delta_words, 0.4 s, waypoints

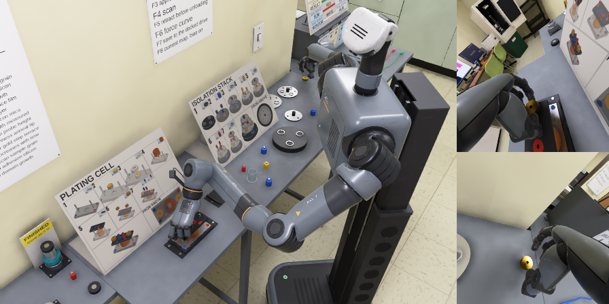R 403 1132 1868, 0 100 0, -33 0 94, 24, tips 17 19 108, 26 74 109, 6 44 75, -13 40 67. L -146 1108 847, 0 100 0, 35 0 94, 11, tips 17 -26 107, 26 -64 108, 6 -44 72, -13 -40 64. Base. Camera 1167, 0 67 75, 100 0 0

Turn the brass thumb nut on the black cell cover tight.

R right 0 close 1t500500500i500500500m500500499r500500499 L left 3 near 2 cw 41 close 11t501491498i499510495m500500495r500500495 B500500500
